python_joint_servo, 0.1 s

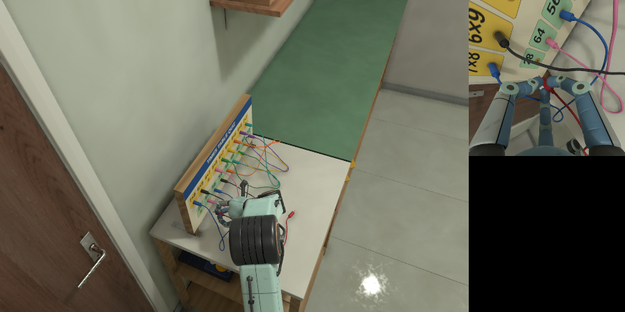R joints 67 30 105 80 54 55, 356 -448 124, 75 2 -66, -66 0 -75, 10, tips 0 -15 147, 12 1 145, -11 2 143. Torso joints 193. Base. Camera -64 139 1198, 34 -59 -73, -89 -45 -6
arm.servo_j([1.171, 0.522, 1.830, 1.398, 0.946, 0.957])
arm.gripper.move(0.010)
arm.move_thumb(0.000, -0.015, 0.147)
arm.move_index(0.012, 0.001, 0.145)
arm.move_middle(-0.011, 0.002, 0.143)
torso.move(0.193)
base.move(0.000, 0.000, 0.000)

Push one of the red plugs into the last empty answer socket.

arm.servo_j([1.115, 0.574, 1.801, 1.460, 0.903, 0.927])
arm.gripper.move(0.000)
arm.move_index(-0.003, 0.000, 0.137)
arm.move_middle(0.004, 0.000, 0.136)
